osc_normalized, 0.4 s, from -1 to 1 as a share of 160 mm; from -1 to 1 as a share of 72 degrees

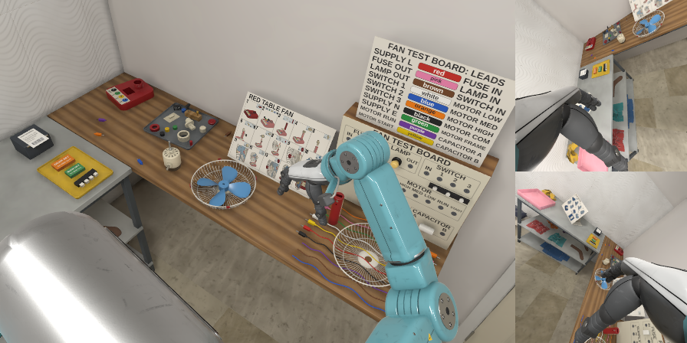R 486 -193 607, -5 -2 -100, 66 75 -4, 96, tips 15 -12 123, 21 106 124, 4 106 125. L 318 557 582, -29 8 -95, -93 -25 26, 96, tips 15 12 123, 21 -106 124, 4 -106 125. Base. Camera -95 -155 1281, 70 7 -71, 12 -99 2

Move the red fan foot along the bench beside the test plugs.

[0.000, 0.000, 0.000, 0.000, 0.000, 0.000, -1.00, 0.000, 0.000, 0.000, 0.000, 0.000, 0.000, 0.000, 0.000, 0.000, 0.000, 0.000, 0.000, 0.000, 0.000, 0.000, -1.00, 0.000, 0.000, 0.000, 0.000, 0.000, 0.000, 0.000, 0.000, 0.000, 0.249, 0.010, -0.039]
